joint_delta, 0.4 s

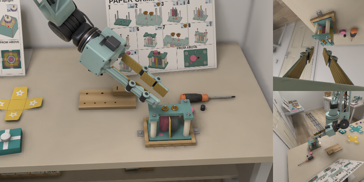R joints 28 42 110 -74 67 -31, 519 -603 169, -46 -76 -47, 86 -51 0, 44. Torso joints 46. Base. Camera -322 -510 869, 77 -3 -63, -5 -100 0

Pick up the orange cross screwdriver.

R559530285796562363500 B500500500
